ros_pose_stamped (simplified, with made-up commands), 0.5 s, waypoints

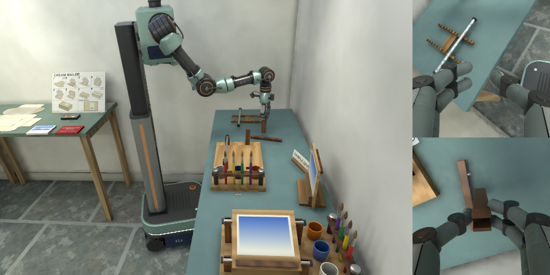R 561 -214 124, 0 0 -100, 56 83 0, 15, tips 0 -16 145, 12 16 146, -12 16 146. L 284 155 191, 44 -57 -70, -90 -27 -34, 22, tips 0 20 146, 12 -19 147, -12 -19 146. Base. Camera 66 -1526 767, 11 87 -48, 99 -16 -6
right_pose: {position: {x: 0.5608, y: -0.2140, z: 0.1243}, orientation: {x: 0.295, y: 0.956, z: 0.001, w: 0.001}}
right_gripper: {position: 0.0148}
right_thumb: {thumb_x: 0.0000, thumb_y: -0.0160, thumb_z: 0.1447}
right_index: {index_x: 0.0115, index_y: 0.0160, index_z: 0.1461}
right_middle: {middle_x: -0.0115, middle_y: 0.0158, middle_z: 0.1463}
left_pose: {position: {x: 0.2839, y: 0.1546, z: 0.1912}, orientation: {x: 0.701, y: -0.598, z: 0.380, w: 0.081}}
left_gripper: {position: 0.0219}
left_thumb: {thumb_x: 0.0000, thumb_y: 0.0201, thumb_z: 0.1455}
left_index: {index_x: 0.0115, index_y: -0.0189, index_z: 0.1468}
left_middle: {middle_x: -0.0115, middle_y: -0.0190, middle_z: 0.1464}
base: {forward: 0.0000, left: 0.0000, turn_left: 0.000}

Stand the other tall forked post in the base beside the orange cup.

right_pose: {position: {x: 0.4613, y: -0.3826, z: 0.1505}, orientation: {x: 0.259, y: 0.966, z: 0.006, w: -0.003}}
right_gripper: {position: 0.0004}
right_thumb: {thumb_x: 0.0000, thumb_y: 0.0091, thumb_z: 0.1311}
right_index: {index_x: 0.0115, index_y: -0.0050, index_z: 0.1371}
right_middle: {middle_x: -0.0115, middle_y: -0.0044, middle_z: 0.1370}
left_pose: {position: {x: 0.2838, y: 0.1535, z: 0.1914}, orientation: {x: 0.701, y: -0.599, z: 0.380, w: 0.080}}
left_gripper: {position: 0.0208}
left_thumb: {thumb_x: 0.0000, thumb_y: 0.0198, thumb_z: 0.1457}
left_index: {index_x: 0.0115, index_y: -0.0189, index_z: 0.1467}
left_middle: {middle_x: -0.0115, middle_y: -0.0191, middle_z: 0.1463}
base: {forward: -0.0001, left: -0.0001, turn_left: 0.000}
